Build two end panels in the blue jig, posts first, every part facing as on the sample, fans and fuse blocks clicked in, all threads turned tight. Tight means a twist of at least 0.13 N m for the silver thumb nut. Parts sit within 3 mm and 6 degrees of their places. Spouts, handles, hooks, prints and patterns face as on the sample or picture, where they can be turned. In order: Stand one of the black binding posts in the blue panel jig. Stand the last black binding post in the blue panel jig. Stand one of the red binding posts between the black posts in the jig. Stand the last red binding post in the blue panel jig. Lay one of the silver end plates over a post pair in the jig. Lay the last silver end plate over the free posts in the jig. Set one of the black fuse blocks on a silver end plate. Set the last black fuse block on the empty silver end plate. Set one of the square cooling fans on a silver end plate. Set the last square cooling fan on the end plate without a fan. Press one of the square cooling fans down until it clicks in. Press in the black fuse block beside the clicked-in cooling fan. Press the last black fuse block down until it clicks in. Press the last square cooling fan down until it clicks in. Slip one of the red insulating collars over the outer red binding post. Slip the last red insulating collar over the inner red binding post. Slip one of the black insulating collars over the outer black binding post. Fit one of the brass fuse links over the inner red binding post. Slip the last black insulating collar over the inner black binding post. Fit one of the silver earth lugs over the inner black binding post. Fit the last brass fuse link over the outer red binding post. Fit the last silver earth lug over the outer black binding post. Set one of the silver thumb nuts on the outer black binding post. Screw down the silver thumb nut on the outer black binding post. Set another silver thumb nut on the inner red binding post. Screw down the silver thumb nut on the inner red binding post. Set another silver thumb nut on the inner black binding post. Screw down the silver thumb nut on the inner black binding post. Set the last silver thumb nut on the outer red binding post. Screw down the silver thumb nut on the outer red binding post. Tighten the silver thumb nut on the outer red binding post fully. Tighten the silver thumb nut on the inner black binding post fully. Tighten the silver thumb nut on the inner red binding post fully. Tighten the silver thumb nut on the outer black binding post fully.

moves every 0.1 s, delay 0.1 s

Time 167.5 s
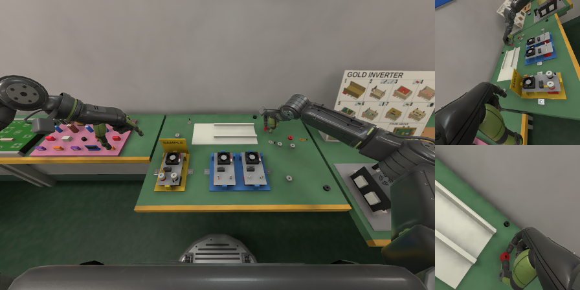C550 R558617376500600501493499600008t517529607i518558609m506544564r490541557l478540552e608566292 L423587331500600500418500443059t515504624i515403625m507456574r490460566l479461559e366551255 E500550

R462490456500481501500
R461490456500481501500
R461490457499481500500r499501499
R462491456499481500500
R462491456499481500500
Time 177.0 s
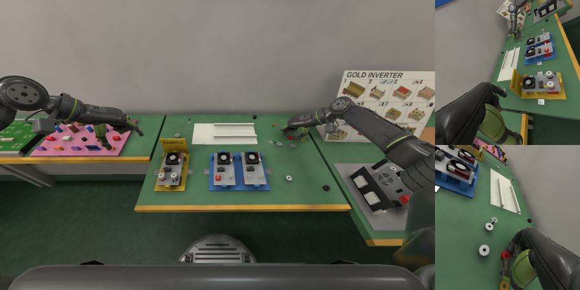C549 R586623368500600501414499551006t518531607i518560608m507544571r490540563l479539557e614567284 L423587331500600500418500443059t515504624i515403625m507456574r490460566l479461559e366551255 E500550

R500499499m500500497r500500497l501501498
R500495499
R499491498m500500497r500501497l500500498
R491486491m500500497l500500498
R482484482
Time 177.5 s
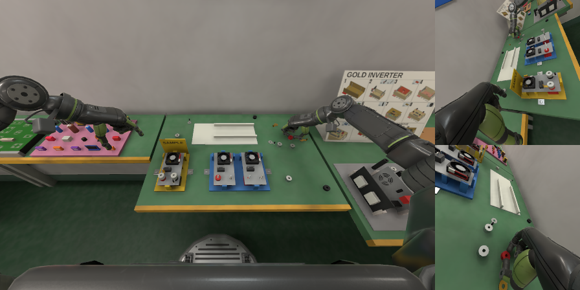C550 R585622367500600501414499551006t518531607i518561609m507544567r490540559l479540554e615566284 L423587331500600500418500443059t515504624i515403625m507456574r490460566l479461559e366551255 E500550

R472484472m500501498r500501498e515489482
R465485464m500501498l500501499e515488481
R460487460
R458489460r499501499
R458489459
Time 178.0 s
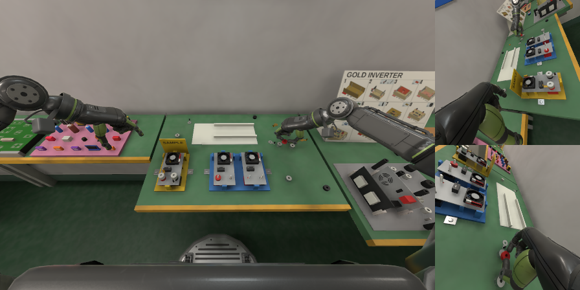C549 R570614353500600501414500552007t518531607i518561609m507545563r490541557l478541551e622561274 L423587331500600500418500443059t515504624i515403625m507456574r490460566l479461559e366551255 E500550

R458488459
R458489459
R458489459
R459490459
R459492459e496498509
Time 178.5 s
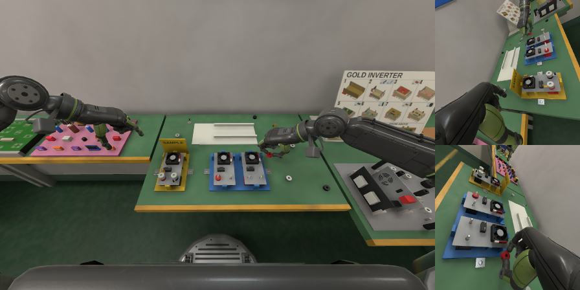C549 R547609332500600501414499551006t518531607i518561609m507545563r490542556l478541551e624559270 L423588332500600500418500443059t515504624i515403625m507456574r490460566l479461559e366551256 E500550

R462494463
R468497469
R479503479499500501500
R489506488
R496504495
